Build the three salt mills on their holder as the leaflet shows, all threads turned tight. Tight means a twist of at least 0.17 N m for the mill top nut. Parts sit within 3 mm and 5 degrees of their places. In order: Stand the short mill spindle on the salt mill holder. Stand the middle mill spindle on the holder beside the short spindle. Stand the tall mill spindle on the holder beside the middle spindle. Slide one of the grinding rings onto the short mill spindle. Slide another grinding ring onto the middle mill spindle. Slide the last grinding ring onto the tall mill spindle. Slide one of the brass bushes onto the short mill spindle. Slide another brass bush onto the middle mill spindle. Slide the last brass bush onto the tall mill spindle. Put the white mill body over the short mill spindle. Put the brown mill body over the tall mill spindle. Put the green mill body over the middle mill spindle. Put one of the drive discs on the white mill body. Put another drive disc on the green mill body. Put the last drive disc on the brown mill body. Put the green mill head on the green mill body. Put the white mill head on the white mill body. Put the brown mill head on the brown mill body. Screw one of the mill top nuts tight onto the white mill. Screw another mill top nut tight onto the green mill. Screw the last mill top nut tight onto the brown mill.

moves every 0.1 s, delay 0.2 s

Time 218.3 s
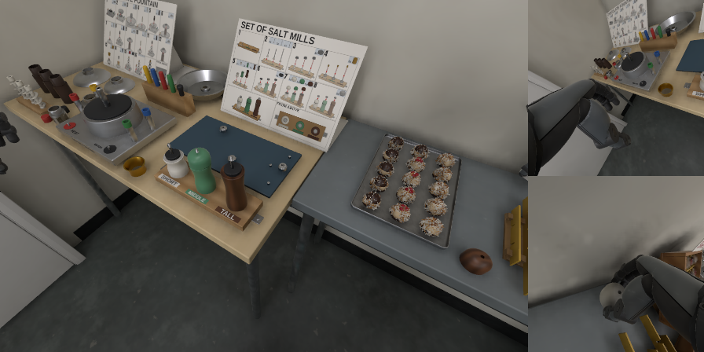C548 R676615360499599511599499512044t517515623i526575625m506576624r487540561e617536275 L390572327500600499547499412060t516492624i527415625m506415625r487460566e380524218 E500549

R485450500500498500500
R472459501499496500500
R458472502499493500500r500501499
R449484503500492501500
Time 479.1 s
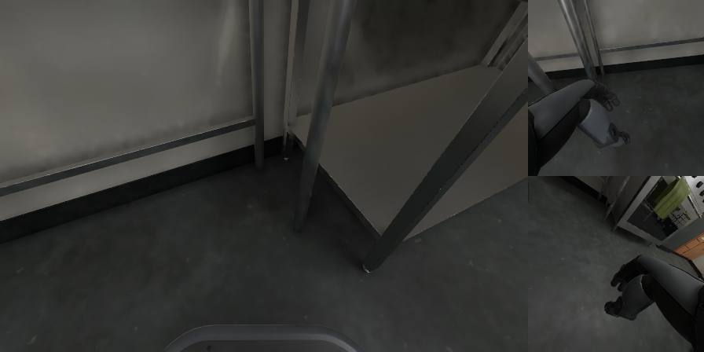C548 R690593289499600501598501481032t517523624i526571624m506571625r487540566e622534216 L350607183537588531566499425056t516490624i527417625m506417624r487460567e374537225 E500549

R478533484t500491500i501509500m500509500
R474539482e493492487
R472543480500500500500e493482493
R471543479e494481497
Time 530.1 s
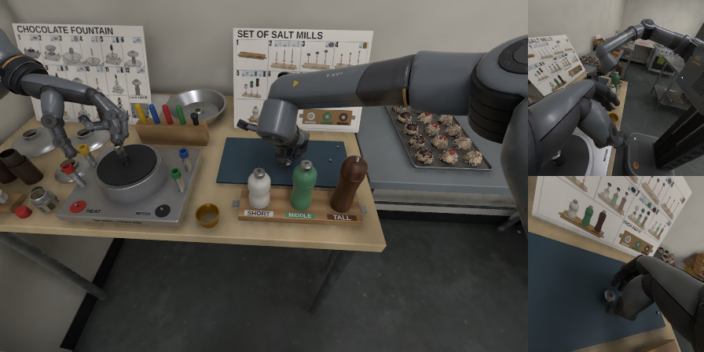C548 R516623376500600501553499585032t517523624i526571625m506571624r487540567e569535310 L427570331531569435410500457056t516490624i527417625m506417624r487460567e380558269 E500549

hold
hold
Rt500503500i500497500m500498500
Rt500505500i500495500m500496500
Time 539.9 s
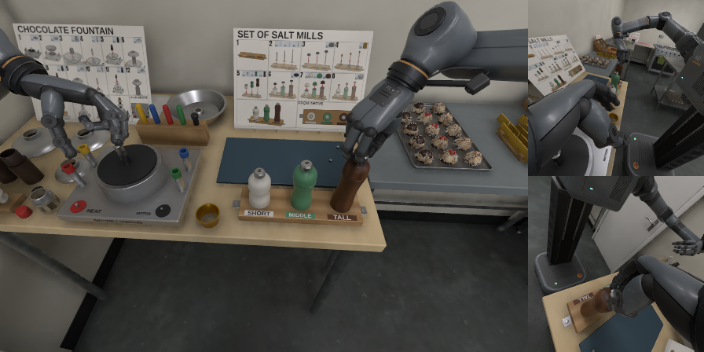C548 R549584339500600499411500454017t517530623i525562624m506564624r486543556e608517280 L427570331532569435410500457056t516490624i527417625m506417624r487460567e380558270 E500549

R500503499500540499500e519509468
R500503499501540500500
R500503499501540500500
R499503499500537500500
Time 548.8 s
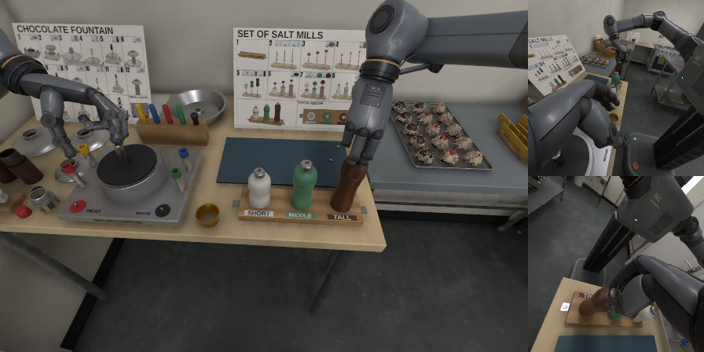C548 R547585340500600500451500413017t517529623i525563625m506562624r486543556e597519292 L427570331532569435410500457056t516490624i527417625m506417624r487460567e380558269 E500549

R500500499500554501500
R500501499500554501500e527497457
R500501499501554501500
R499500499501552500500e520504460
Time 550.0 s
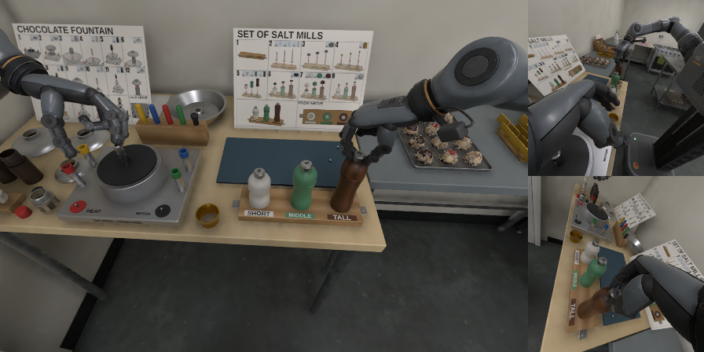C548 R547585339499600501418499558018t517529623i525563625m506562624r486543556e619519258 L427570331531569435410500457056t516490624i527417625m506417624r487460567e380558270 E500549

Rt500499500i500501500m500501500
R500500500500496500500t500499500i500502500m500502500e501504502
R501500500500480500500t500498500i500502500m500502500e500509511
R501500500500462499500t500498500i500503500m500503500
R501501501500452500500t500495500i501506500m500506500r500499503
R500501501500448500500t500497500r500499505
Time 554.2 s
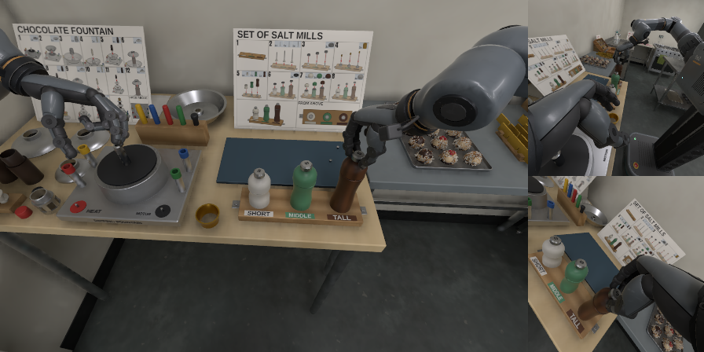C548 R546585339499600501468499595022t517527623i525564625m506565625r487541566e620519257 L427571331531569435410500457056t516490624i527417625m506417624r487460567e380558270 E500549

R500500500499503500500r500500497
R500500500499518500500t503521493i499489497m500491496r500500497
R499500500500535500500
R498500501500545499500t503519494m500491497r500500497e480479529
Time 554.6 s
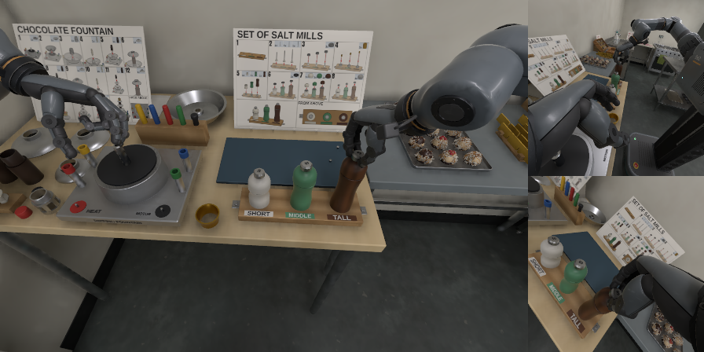C548 R546585339499600500474500597017t516530623i525563624m506563624r487541563e619519258 L427571331531569435410500457056t516490624i527417625m506417624r487460567e380558269 E500549

R498500502499550499500i499490497
R499500502500553499500t503518494i499491497m500492497r500501497
R500500502500554499500t503517495i499492497m500493497e460482543
R500500501499555500500t503515496r500501498
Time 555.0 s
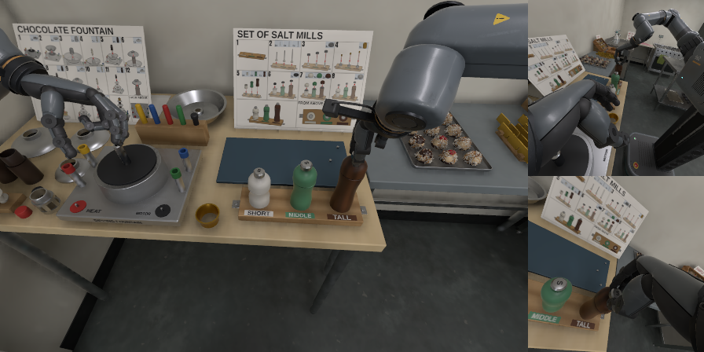C548 R546585340498600500541501591017t516530623i525562624m506563624r487541560e612512269 L427570331531569435410500457056t516490624i527417625m506417624r487460567e380558270 E500549

R500500500499555499500i499493498m500494498r500501498
R500500500499554499500t502514496e465500531
R500500501499554499500r500501499
R501501500499554500500
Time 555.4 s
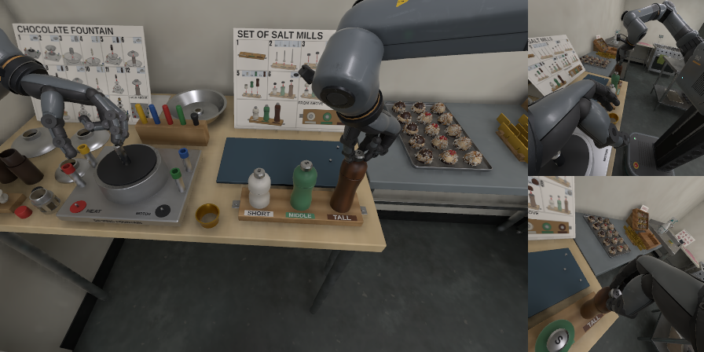C548 R546585340499600501594501533017t517530623i525562624m506563624r487542557e596507286 L427570331531569435410500457056t516490624i527417625m506417624r487460567e380558269 E500549

R501501500499554500500
R502501500499554500500e489512514
R501501500500554500500
R501501499500554500500
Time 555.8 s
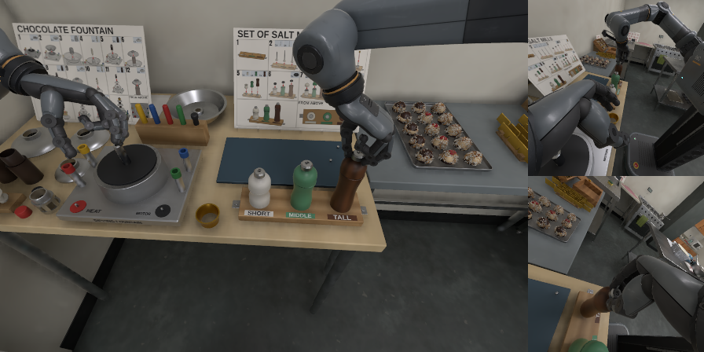C548 R547585340499600501589501454017t517530623i525563624m506563624r486543556e586511295 L427570331531569435410500457056t516490624i527417625m506417624r487460567e380558269 E500549

R502501499499553501500
R502501499499553501500
R501501499500554501500e520507491
R501501499500555501500t502513496i499493498m500495498
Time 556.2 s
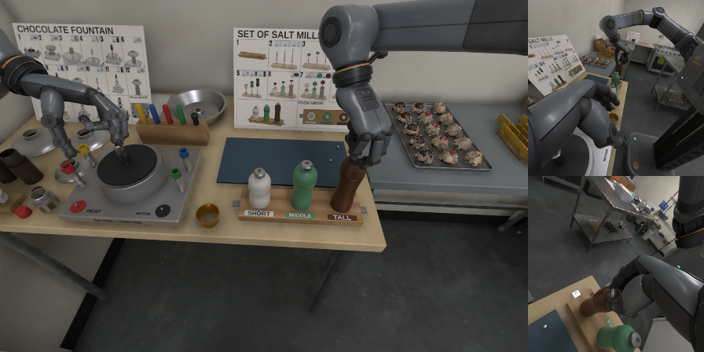C548 R547585340500600501529501404017t517530623i525563624m506563624r486543556e587517298 L427570331531569435410500457056t516490624i527417625m506417624r487460567e380558269 E500549

R501501499500554501500
R501501499500554501500
R501501500500554501500t502514496m500494498e531498469
R501501499500554501500
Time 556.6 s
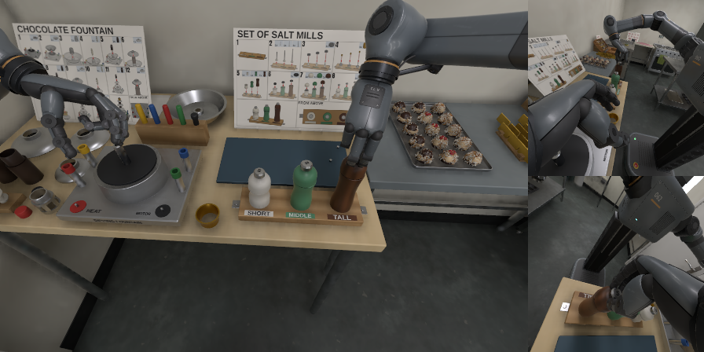C548 R547585340500600501451501413017t517530623i525563624m506563624r486543556e597519292 L427570331532569435410500457056t516490624i527417625m506417624r487460567e380558270 E500549

R500501499500554501500t502515496
R500501499500554501500i499492498
R500501499500554501500
R500501500500553501500
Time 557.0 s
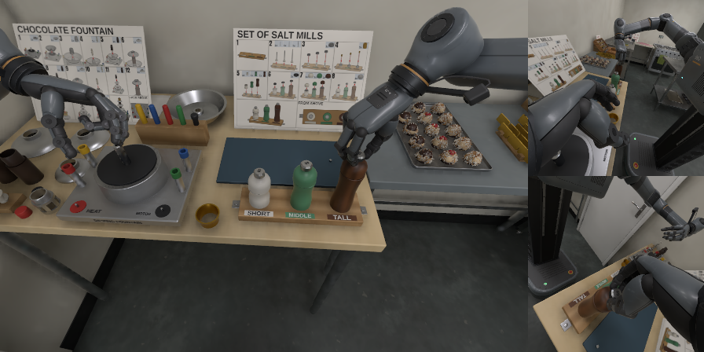C548 R547585339500600500403500475017t517530623i525563624m506563624r486543556e610519278 L427570331532569435410500457056t516490624i527417625m506417624r487460567e380558270 E500549

R499500500500550501500
R499500500501540501500t502513496i499493498
R499500500501521501500
hold
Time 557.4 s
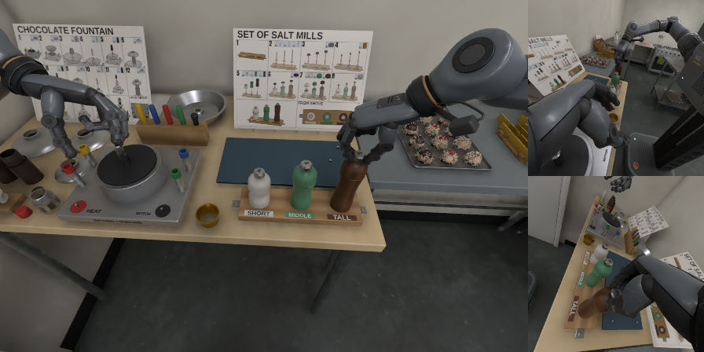C548 R547585339500600500413500549017t517530623i525563625m506563624r486543556e618519262 L427570331531569435410500457056t516490624i527417625m506417624r487460567e380558270 E500549

Rm500495498
hold
Rt501508498i500496499m500497499
Rt500501500i500499500m500499500
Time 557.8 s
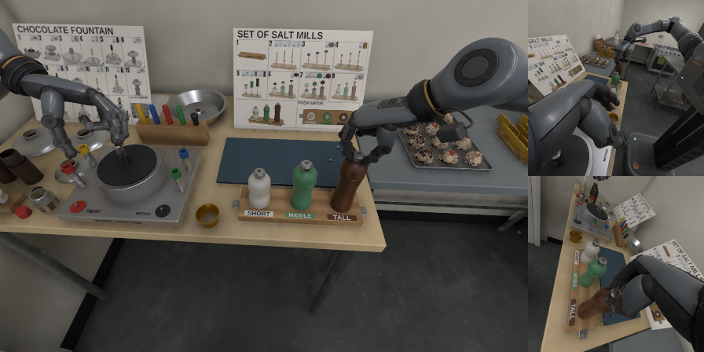C548 R547585339499600501419499558017t517530623i525563625m506563624r486543556e619519258 L427570331531569435410500457056t516490624i527417625m506417624r487460567e380558270 E500549

Rt500499500i500501500m500501500
Rt500499500i500502500m500502500e501504501
R500500500500492500500t500498500i500502500m500502500
R501500500500474499500t500498500i500503500m500503500e499508514
R501501501500458499500t500496500i501506500m500504500r500499503
R501501501500450500500m500504500r500499505
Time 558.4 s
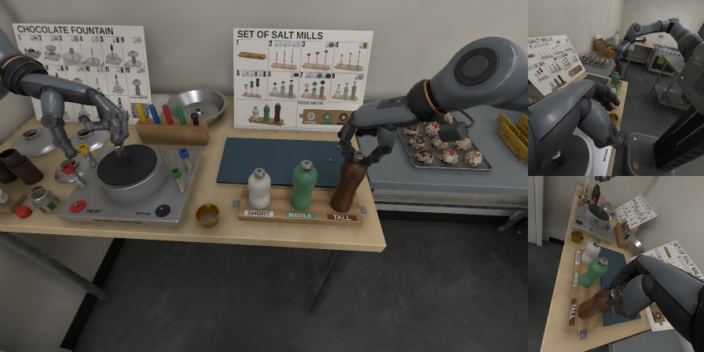C548 R547585339499600501416499554022t517527623i525565625m506565624r486543556e619520259 L427570331531569435410500457056t516490624i527417625m506417624r487460567e380558270 E500549

R500500501500447501500r500499505
R500500501500447500500i500501500m500502500r500499505
R500500501500447499500r500499505e473501542
R500500501500446499500r500499504
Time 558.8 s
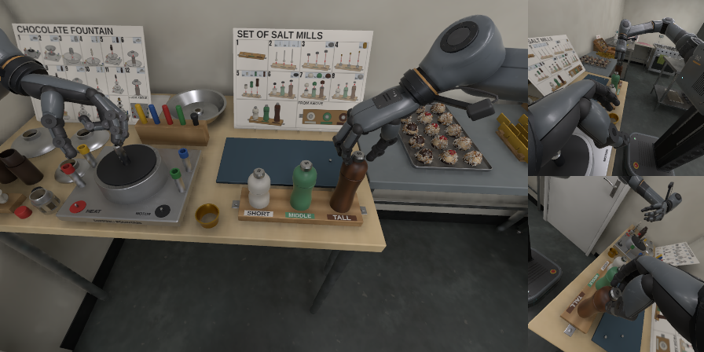C548 R547585339499600501401499487030t517524623i526571625m506570624r487542561e615523272 L427570331531569435410500457056t516490624i527417625m506417624r487460567e379558269 E500549

R500500501500446499500r500499503e467498536
R500500501500447499500
R500499501501447499500e468494525
R500500500501446499500
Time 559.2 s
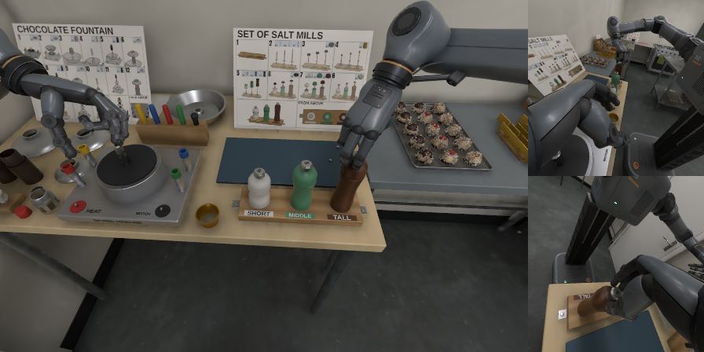C548 R547585339498600500441499419031t517523623i526571625m506571624r487540566e603524289 L427570331531569435410500457056t516490624i527417625m506417624r487460567e380558269 E500549

R500500500501446498500
R499499501501446498500e476484508
R499499501502446498500e478475501
R500499501502447499500e485475496
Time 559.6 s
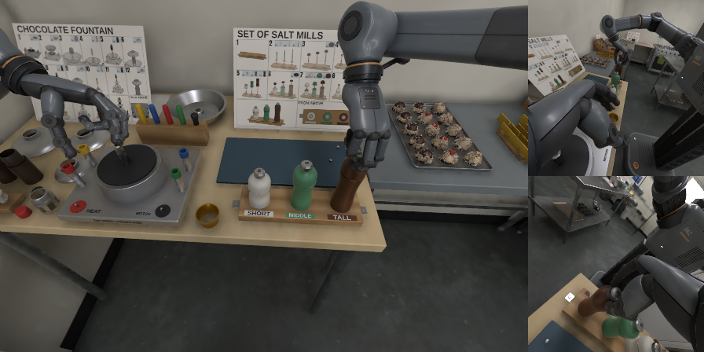C548 R547585340498600500518500402031t517523623i526571625m506571624r487540567e591522298 L427570331531569435410500457056t516490624i527417625m506417624r487460567e380558269 E500549

R500498500501447499500
R500499500501446499500
R501499500502446499500
R500499500502446499500e515485481
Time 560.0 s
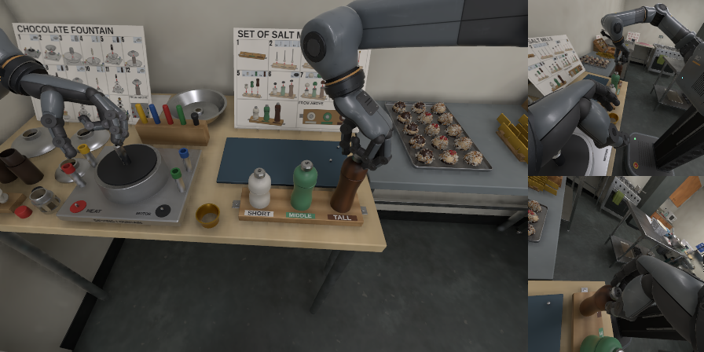C548 R547585340498600500583501444031t517523623i526571625m506571624r487540567e586513297 L427570331531569435410500457056t516490624i527417625m506417624r487460567e380558270 E500549

R499499500501447500500
R499499499500447500500
R500499499501447500500
R501500499501447500500e536504463
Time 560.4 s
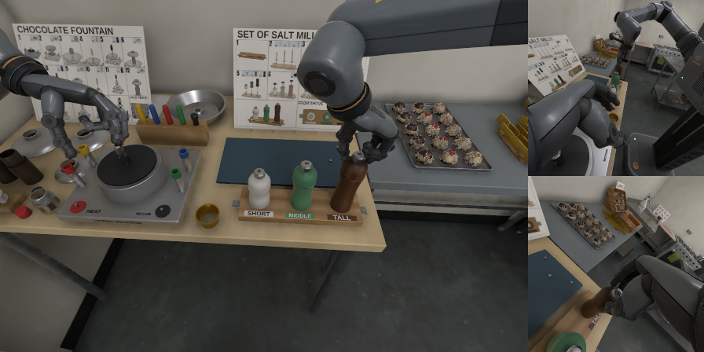C548 R546585340499600501597501522031t517523623i526571625m506571624r487540567e592508289 L427571331532569435410500457056t516490624i527417625m506417624r487460567e380558269 E500549

R501499499501447500500
R500499498500447500500
R501500498500448500500
R502501499501452501500
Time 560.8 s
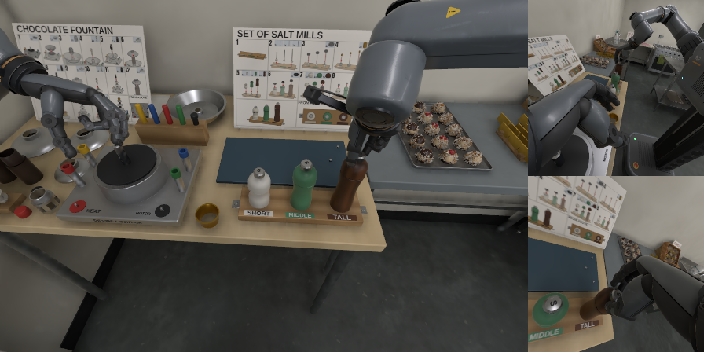C548 R546585340499600500551500586031t517523623i526571625m506571624r487540567e607509274 L427570331532569435410500457056t516490624i527417625m506417624r487460567e380558269 E500549

R502500499500456501500
R501499500500468501500
R501499502501486502500
hold
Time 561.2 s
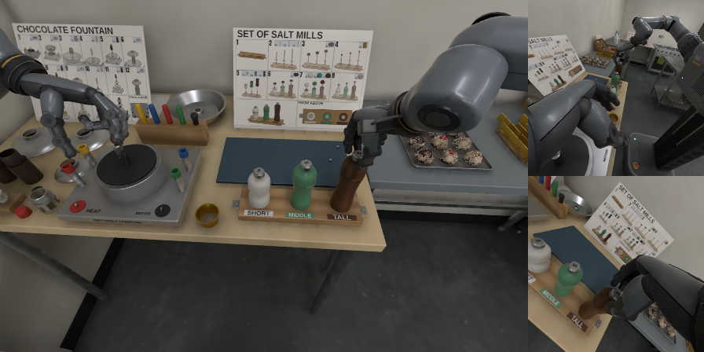C548 R546585339501600500480500598031t517523623i526571625m506571624r487540567e618518260 L427570331531569435410500457056t516490624i527417625m506417624r487460567e379558270 E500549

hold
Ri500499500
R500501500t500504500i499494500m500496500
hold
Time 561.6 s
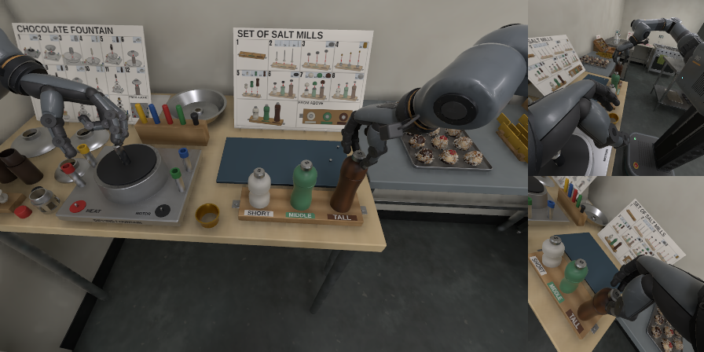C548 R546585339499600501468499595031t517523623i526571625m506571624r487540567e620520257 L427570331531569435410500457056t516490624i527417625m506417624r487460567e380558269 E500549

Rt500504500i499494499m500496500
R500500500500501500500t500499500i500496499m500496500
Ri500497500m500496500
Rt500503500i500499500m500499500
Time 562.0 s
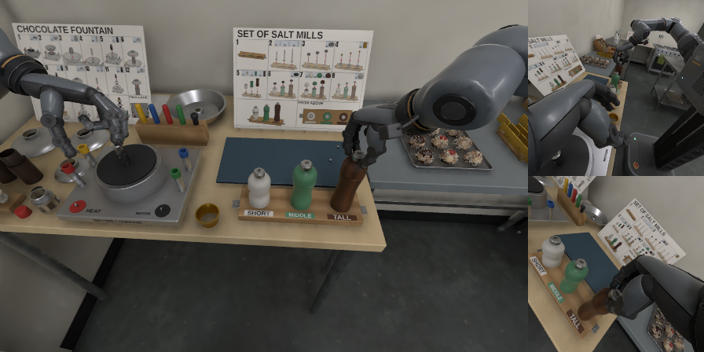C548 R546585339499600501468499595023t517526623i525565625m506567624r487540567e620520257 L427570331531569435410500457056t516490624i527417625m506417624r487460567e380558269 E500549

Rt501511498i500496499m500497499r500501498
R500500500500503500500t501514497i500495498m500497498r500500497e498495501
R500500500499518500500t501511497
R499500500499535500500t501513497i499493498m500494498r500500497
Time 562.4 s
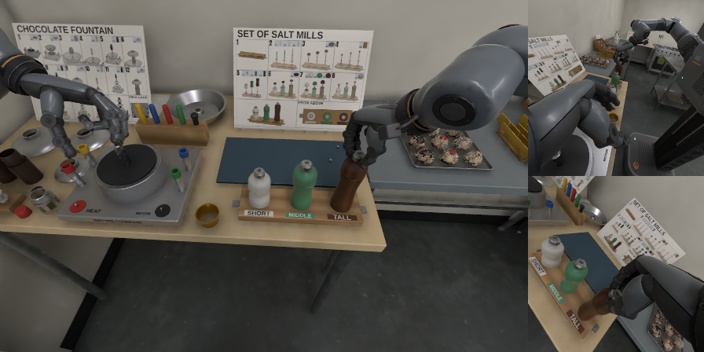C548 R546585339499600501469499595020t517527624i525563624m506564624r487540566e620520257 L427570331531569435410500457056t516490624i527417625m506417624r487460567e380558269 E500549

R498500501500545500500t502514496i499492498m500493498r500500497
R499499502500550499500t503516495i499491497m500492497r500500497e471477539
R499500502499553499500t503518495m500492497r500500497
R499500502500554499500t503519494i499490497m500491497
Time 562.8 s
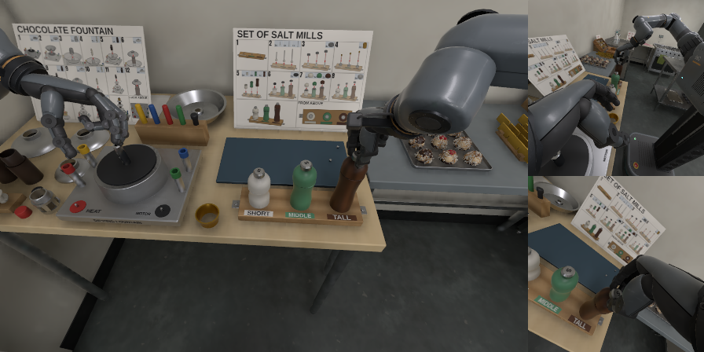C548 R546585339498600500513500599017t516529623i525562624m506563624r487540562e615515265 L427570331531569435410500457056t516490624i527417625m506417624r487460567e380558270 E500549

R500500501500554499500r500501497e459489540
R500500500499554500500i499491498
R500500500499555500500t504518495i499492498m500492497
R500500501499554500500t504516496r500501499e471506527
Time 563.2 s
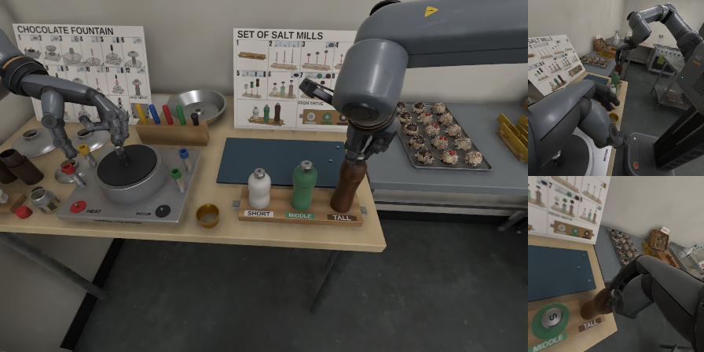C548 R546585340499600501580500560017t515529623i525561624m506563624r487541559e599507282 L427571331531569435410500457056t516490624i527417625m506417624r487460567e380558269 E500549

R501501501499554500500t503515496i499493497m500493497
R501501500499554500500t503513497i499494498m500494498r500501499
R501501499499554500500t502512497m500495498r500501499e490514514
R501501500499554501500t502511497i500495498
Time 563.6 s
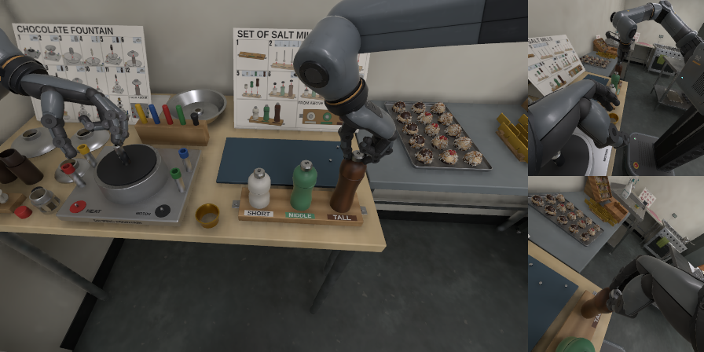C548 R547585340499600502599501483017t516529623i525561624m506563624r487542557e588509294 L427570331531569435410500457056t516490624i527417625m506417624r487460567e380558269 E500549

R501501500499554501500
R501501499499554501500t502510497
R501501499499554501500t502511497m500494498e515510497
R501501500500554501500t502512497i499494499m500493498
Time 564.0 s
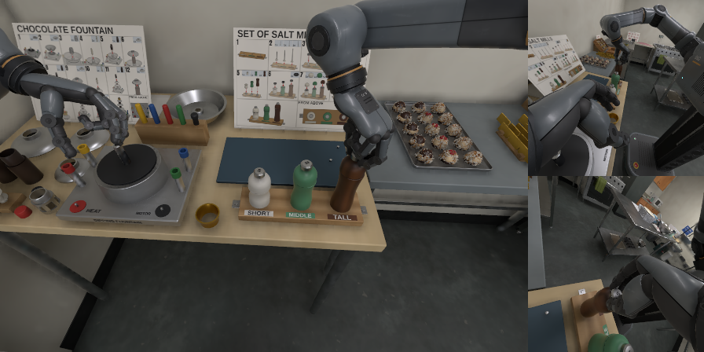C548 R547585340500600501556501417017t516529623i525562624m506564624r486543556e586516298 L427570331531569435410500457056t516490624i527417625m506417624r487460567e380558269 E500549

R501501500500554501500t502514496i499493498
R501501499500554501500t503515496m500492497
R500501500500554501500t502514496e530500474
R500501500500555501500t502513496m500493497
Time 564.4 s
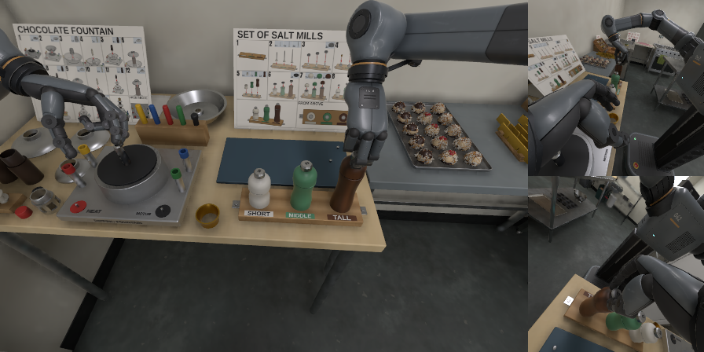C548 R547585340500600501479501402017t516529623i525562624m506564624r486543556e594520295 L427571331531569435410500457056t516490624i527417625m506417624r487460567e380558270 E500549

R500501500500555501500
R501501500500554501500
R501501500500554501500e526496457
R500501500501554501500
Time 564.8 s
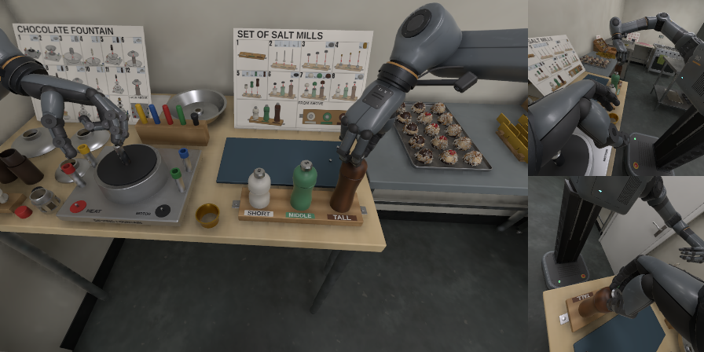C548 R547585339501600500415501448017t517529623i525561624m506564624r486543556e607519282 L427570331532569435410500457056t516490624i527417625m506417624r487460567e380558270 E500549

R500501500501552501500t502515496e521505460
R500501500501550501500
R500500501501541501500
R499500501500521502500
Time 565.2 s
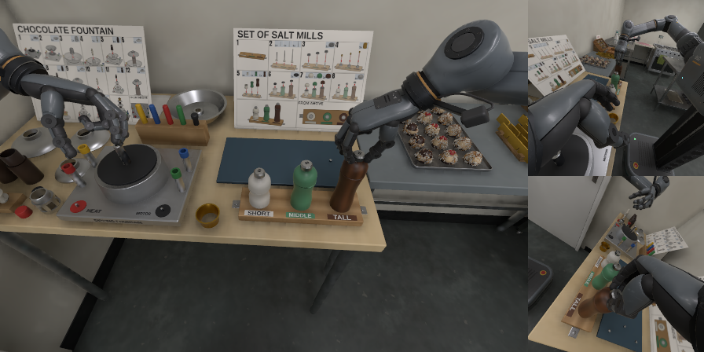C548 R547585339500600500403500524017t517529623i525561624m506564624r486543556e617519265 L427570331532569435410500457056t516490624i527417625m506417624r487460567e380558270 E500549

R499500501500506501500
hold
hold
hold
